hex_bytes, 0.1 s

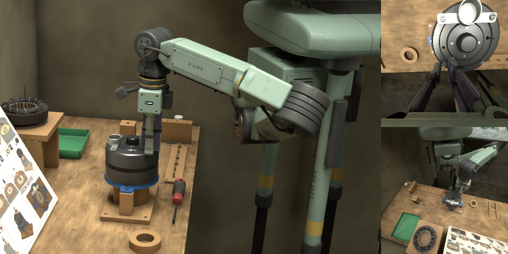R -60 587 1385, 0 100 0, 10 0 99, 14. Base. Camera 768, 2 36 93, 100 -6 0

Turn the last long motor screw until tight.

804812800801800565E1F800800800
